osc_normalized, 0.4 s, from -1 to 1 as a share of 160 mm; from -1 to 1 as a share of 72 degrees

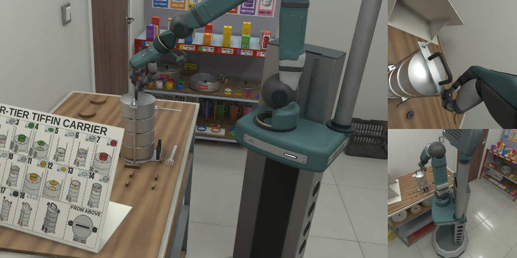R 238 -409 1150, -23 -27 -93, 76 -65 0, 12, tips 15 27 124, 15 66 126, 6 43 74. Base. Camera 1176 459 1620, -74 -51 -45, -59 80 6

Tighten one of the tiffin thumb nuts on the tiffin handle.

[-0.006, -0.007, 0.000, 0.119, -0.141, -0.240, 1.00, 0.004, 0.082, -0.029, 0.016, -0.092, -0.031, 0.003, 0.000, -0.022, 0.000, 0.000, 0.000]
